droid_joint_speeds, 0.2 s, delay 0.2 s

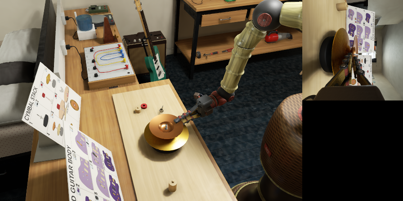R joints 39 23 69 82 -66 -78 -85, 587 -129 114, 88 44 -17, 15 8 99, 2. Torso joints 300. Base. Camera 733 647 921, -2 -75 -66, -100 5 -2

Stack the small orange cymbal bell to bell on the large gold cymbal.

[0.00, 0.00, 0.00, 0.00, 0.00, 0.00, 0.00, 0.90, 0.000, 0.000, 0.000, 0.00]
